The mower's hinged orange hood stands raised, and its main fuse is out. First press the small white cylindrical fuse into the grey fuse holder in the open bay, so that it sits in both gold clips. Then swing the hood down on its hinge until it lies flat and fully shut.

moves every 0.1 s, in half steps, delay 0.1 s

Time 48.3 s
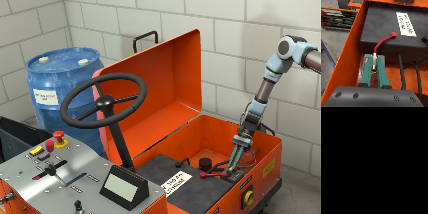C527 R555762609450566444425500566012e623638634

R500514498502502498500
R497516497
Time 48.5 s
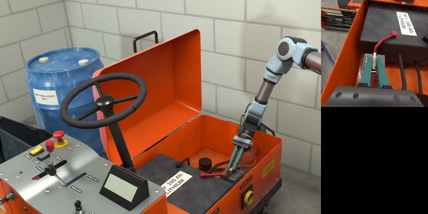C527 R555763609450566444425500566012e623639634

R497518495503500497500
R497524495
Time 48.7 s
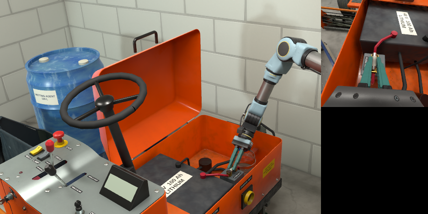C527 R555763609450567444425500566012e623639634

R497528495
R497528495
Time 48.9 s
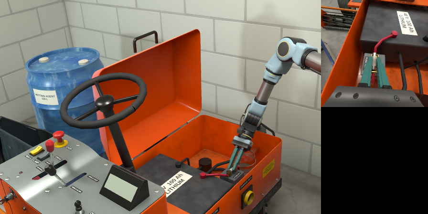C527 R555763609451567444425500566012e622639634

R495528497
hold
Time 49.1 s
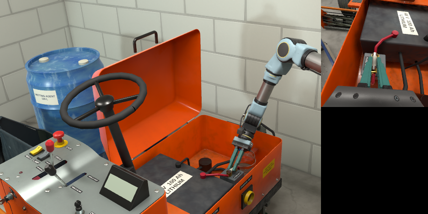C527 R555764608451566444425500566012e622640634

hold
R498510498503502497500
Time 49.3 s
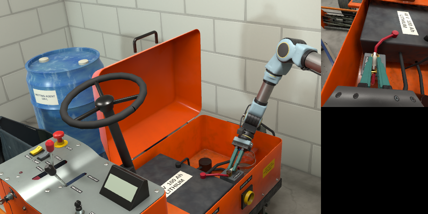C527 R555764608451566444425500566012e622641634

R500500500502502500500
R500494500505502497500e502488500
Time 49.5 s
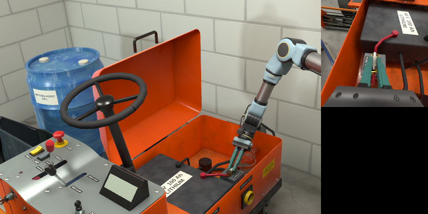C527 R555764608451566444425500566012e622640634

R500490502510502492500e492474493
R498492502510500490500
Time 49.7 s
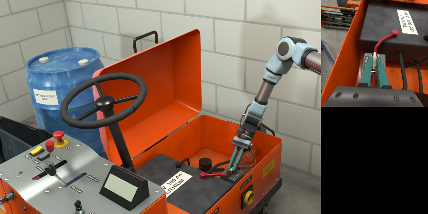C527 R555764608451569446425500567012e623639634

R499496504510500492500
R500498502507500494500
